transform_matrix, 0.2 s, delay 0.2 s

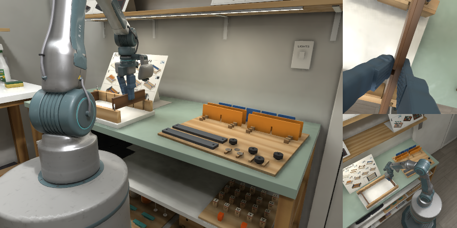R 468 58 108, 3 -2 -100, -25 -97 1, 11. Base. Camera -437 -474 359, 89 34 -30, 35 -94 1
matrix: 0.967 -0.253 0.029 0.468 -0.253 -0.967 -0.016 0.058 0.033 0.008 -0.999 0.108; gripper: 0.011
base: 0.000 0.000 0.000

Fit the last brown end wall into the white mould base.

matrix: 0.968 -0.253 -0.001 0.468 -0.253 -0.967 -0.009 0.058 0.001 0.009 -1.000 0.098; gripper: 0.000
